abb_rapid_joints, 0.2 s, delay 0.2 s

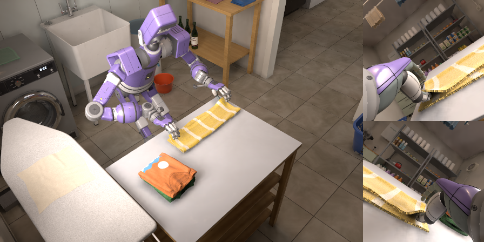R joints 62 68 -66 135 -33 -65 95, 508 -208 856, 70 0 -72, 72 0 70, 37, tips 15 21 124, 21 73 126, 4 73 125, -12 73 122. L joints 21 40 -15 138 -22 -47 54, 496 205 858, 69 0 -72, -72 0 -69, 38, tips 15 -20 124, 21 -73 125, 4 -73 125, -13 -73 122. Torso joints 339. Base. Camera 1480 -1016 2102, -56 49 -67, 68 73 -3
T_ROB_R: MoveAbsJ [61.5,67.6,-66.2,135.3,-32.9,-65.0,95.1], vmax, fine, tool0;
T_ROB_R: g_MoveTo 37.3;
T_ROB_R: Set_thumb [15.3,20.6,124.2];
T_ROB_R: Set_index [20.8,73.2,125.6];
T_ROB_R: Set_middle [4.1,72.7,125.2];
T_ROB_R: Set_ring [-12.4,72.6,121.6];
T_ROB_L: MoveAbsJ [20.5,39.6,-14.6,137.7,-22.3,-47.4,54.4], vmax, fine, tool0;
T_ROB_L: g_MoveTo 37.6;
T_ROB_L: Set_thumb [15.2,-20.4,124.3];
T_ROB_L: Set_index [21.0,-73.1,125.4];
T_ROB_L: Set_middle [3.9,-73.0,125.3];
T_ROB_L: Set_ring [-12.6,-72.7,121.5];
Set_torso [339.3];
Set_base [0.0,0.0,0.0];

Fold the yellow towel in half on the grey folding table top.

T_ROB_R: MoveAbsJ [62.2,67.6,-65.7,135.2,-31.8,-64.8,94.5], vmax, fine, tool0;
T_ROB_R: g_MoveTo 36.2;
T_ROB_R: Set_thumb [15.3,21.5,124.1];
T_ROB_R: Set_index [21.0,72.2,125.6];
T_ROB_R: Set_middle [3.9,72.5,125.2];
T_ROB_R: Set_ring [-12.1,72.7,121.6];
T_ROB_L: MoveAbsJ [21.7,39.9,-14.7,137.5,-21.2,-48.0,54.0], vmax, fine, tool0;
T_ROB_L: g_MoveTo 37.2;
T_ROB_L: Set_thumb [15.1,-20.7,124.3];
T_ROB_L: Set_index [21.0,-72.8,125.3];
T_ROB_L: Set_middle [3.7,-73.2,125.2];
T_ROB_L: Set_ring [-12.6,-72.8,121.5];
